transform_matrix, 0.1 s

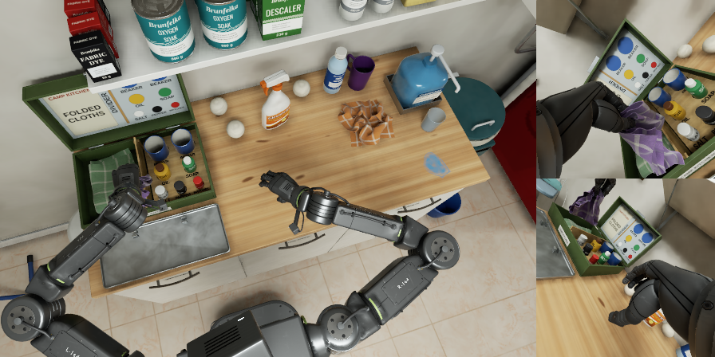R 470 -176 1073, 30 19 -94, 79 50 35, 53, tips 12 6 104, 18 72 106, 4 72 105, -10 72 102, -23 72 92. L 585 174 1145, 28 14 -95, -96 10 -27, 0, tips 11 -30 106, 18 -43 106, 1 -43 107, -11 -38 102, -23 -40 92. Base. Camera 135 -57 2077, 35 -11 -93, -29 -96 1
right matrix: -0.539 0.789 0.295 0.470 0.842 0.505 0.190 -0.176 0.000 0.351 -0.936 1.073; gripper: 0.053; thumb: 0.012 0.006 0.104; index: 0.018 0.072 0.106; middle: 0.004 0.072 0.105; ring: -0.010 0.072 0.102; little: -0.023 0.072 0.092
left matrix: -0.059 -0.957 0.285 0.585 -0.985 0.103 0.141 0.174 -0.164 -0.272 -0.948 1.145; gripper: 0.000; thumb: 0.011 -0.030 0.106; index: 0.018 -0.043 0.106; middle: 0.001 -0.043 0.107; ring: -0.011 -0.038 0.102; little: -0.023 -0.040 0.092
base: 0.000 0.000 0.000

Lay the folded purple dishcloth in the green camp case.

right matrix: -0.539 0.788 0.296 0.470 0.842 0.505 0.190 -0.176 0.001 0.352 -0.936 1.074; little: -0.023 0.075 0.091
left matrix: -0.059 -0.957 0.285 0.584 -0.984 0.103 0.142 0.175 -0.165 -0.273 -0.948 1.146; thumb: 0.015 -0.060 0.093; index: 0.016 -0.027 0.099; middle: 0.004 -0.033 0.102; ring: -0.011 -0.039 0.102
base: 0.024 0.044 -0.002
